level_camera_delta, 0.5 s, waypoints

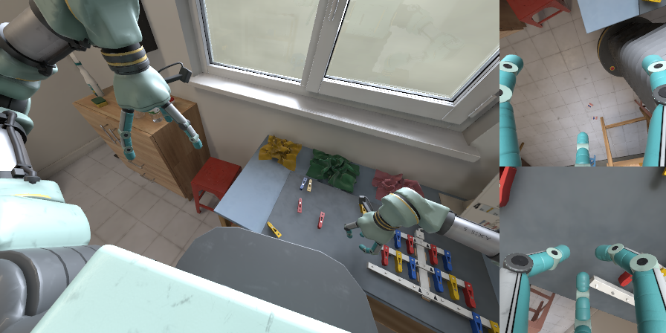R 384 612 185, 1 100 -1, 90 -2 -43, 36, tips 0 -26 147, 22 13 147, -22 13 147. L -199 256 309, 0 100 0, 96 0 -28, 142, tips 0 82 147, 71 -41 147, -71 -41 147. Base. Camera 675, 0 76 65, 100 0 0

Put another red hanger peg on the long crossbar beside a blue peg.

R406517573503499506501t500500500i500500500m500501500 L499500500 B500500500
